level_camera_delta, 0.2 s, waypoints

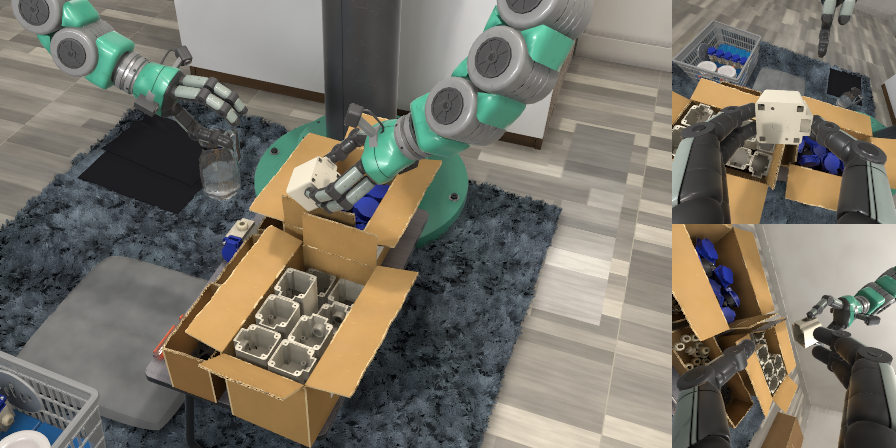R -172 647 921, 86 42 -28, 31 -88 -36, 63, tips 0 -41 145, 12 40 146, -12 40 146. L -26 659 814, -73 63 28, 23 -16 96, 53, tips 0 35 145, 12 -35 147, -12 -35 146. Camera 1236, -1 68 74, 100 2 0

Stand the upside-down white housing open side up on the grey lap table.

R519495500498506482501t500500500i500501500m500501500 L497497516509495517485t500486497i500511498m500511498
